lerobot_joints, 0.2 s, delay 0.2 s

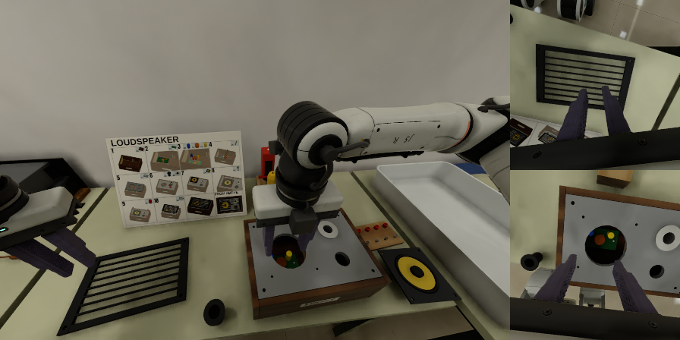R joints 98 37 -85 129 -78 94 96, 314 -113 955, 0 -1 -100, -5 -100 1, 62. L joints 115 70 -106 124 -79 92 -108, 360 299 951, 0 0 -100, -33 95 0, 24. Torso joints 325. Base. Camera 154 -16 1305, 76 -15 -63, -19 -98 0
{"right_j1.pos": 98.4, "right_j2.pos": 36.8, "right_j3.pos": -84.8, "right_j4.pos": 128.7, "right_j5.pos": -78.5, "right_j6.pos": 94.1, "right_j7.pos": 95.7, "right_grip.pos": 49, "left_j1.pos": 114.6, "left_j2.pos": 70.1, "left_j3.pos": -105.6, "left_j4.pos": 124.2, "left_j5.pos": -78.9, "left_j6.pos": 91.9, "left_j7.pos": -107.8, "left_grip.pos": 19, "t1.pos": 325.3, "forward.pos": 0.0, "left.pos": 0.0, "turn_left.pos": 0.0}

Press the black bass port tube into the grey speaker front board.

{"right_j1.pos": 96.8, "right_j2.pos": 17.8, "right_j3.pos": -87.1, "right_j4.pos": 123.7, "right_j5.pos": -81.8, "right_j6.pos": 90.3, "right_j7.pos": 109.7, "right_grip.pos": 49, "left_j1.pos": 114.6, "left_j2.pos": 70.2, "left_j3.pos": -105.6, "left_j4.pos": 124.2, "left_j5.pos": -78.9, "left_j6.pos": 91.8, "left_j7.pos": -107.9, "left_grip.pos": 19, "t1.pos": 325.3, "forward.pos": 0.1, "left.pos": 0.0, "turn_left.pos": 0.0}
